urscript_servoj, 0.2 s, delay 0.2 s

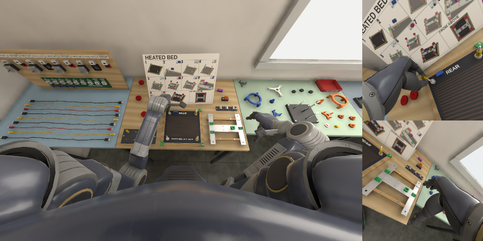R joints 30 -3 18 129 28 -98 -37, 323 -341 151, 0 0 -100, 100 0 0, 96, tips 15 -12 123, 21 106 124, 4 106 125, -13 107 122, -28 104 102. L joints -28 10 7 99 -14 -73 20, 487 74 79, 2 0 -100, -100 2 -2, 0, tips 15 -37 125, 16 -59 126, 7 -45 64, -10 -42 58, -22 -41 52. Torso joints 663. Base. Head 0 63. Camera 96 -1 684, 45 0 -89, 0 -100 0
servoj([0.5291, -0.0551, 0.3125, 2.2563, 0.4851, -1.7172, -0.6455]) # right
rq_move(0) # right
set_thumb([0.015, -0.012, 0.123]) # right
set_index([0.021, 0.106, 0.124]) # right
set_middle([0.004, 0.106, 0.125]) # right
set_ring([-0.013, 0.107, 0.122]) # right
set_little([-0.028, 0.104, 0.102]) # right
servoj([-0.4962, 0.1812, 0.1234, 1.7314, -0.2444, -1.2755, 0.3413]) # left
rq_move(255) # left
set_thumb([0.015, -0.037, 0.125]) # left
set_index([0.016, -0.059, 0.126]) # left
set_middle([0.007, -0.045, 0.064]) # left
set_ring([-0.010, -0.042, 0.058]) # left
set_little([-0.022, -0.041, 0.052]) # left
set_torso([0.663])
set_base([0.000, 0.000, 0.0000])
set_head([-0.0009, 1.0980])

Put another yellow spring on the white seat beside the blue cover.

servoj([-0.4975, 0.1634, 0.1210, 1.7011, -0.2481, -1.2296, 0.3575]) # left
set_thumb([0.016, -0.044, 0.122]) # left
set_index([0.017, -0.051, 0.123]) # left
set_ring([-0.010, -0.041, 0.058]) # left
set_little([-0.021, -0.041, 0.052]) # left
set_head([0.0000, 1.0965])
